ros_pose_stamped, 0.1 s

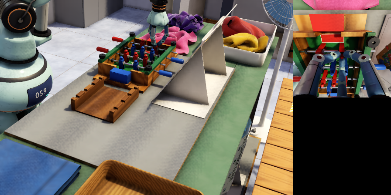R 331 451 100, 0 0 -100, 87 -50 0, 10, tips 0 -13 146, 11 6 146, -11 6 146. Base. Camera 885 -962 726, -32 79 -52, 91 41 6
pose: {position: {x: 0.3313, y: 0.4509, z: 0.1003}, orientation: {x: -0.865, y: -0.501, z: -0.001, w: 0.001}}
gripper: {position: 0.0100}
thumb: {thumb_x: 0.0000, thumb_y: -0.0133, thumb_z: 0.1460}
index: {index_x: 0.0112, index_y: 0.0061, index_z: 0.1459}
middle: {middle_x: -0.0113, middle_y: 0.0063, middle_z: 0.1460}
base: {forward: 0.0000, left: 0.0000, turn_left: 0.000}

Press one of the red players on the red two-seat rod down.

pose: {position: {x: 0.3310, y: 0.4513, z: 0.1003}, orientation: {x: -0.865, y: -0.501, z: 0.000, w: 0.001}}
gripper: {position: 0.0000}
thumb: {thumb_x: 0.0000, thumb_y: -0.0077, thumb_z: 0.1431}
index: {index_x: 0.0052, index_y: 0.0023, index_z: 0.1424}
middle: {middle_x: -0.0055, middle_y: 0.0027, middle_z: 0.1426}
base: {forward: -0.0001, left: 0.0000, turn_left: 0.000}
